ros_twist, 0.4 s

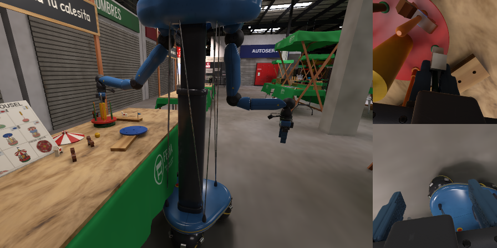R 42 -562 771, 0 0 -100, -98 18 0, 94. L 110 778 895, -2 2 -100, 78 62 -1, 16. Base. Camera -1096 -176 1168, 94 20 -28, 21 -98 1

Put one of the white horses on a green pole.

right_twist: {linear: {x: 0.000, y: 0.000, z: 0.000}, angular: {x: 0.00, y: 0.00, z: 0.00}}
right_gripper: {position: 0.094}
left_twist: {linear: {x: 0.000, y: 0.000, z: -0.026}, angular: {x: 0.00, y: 0.00, z: 0.00}}
left_gripper: {position: 0.000}
cmd_vel: {linear: {x: 0.000, y: 0.000}, angular: {z: 0.000}}
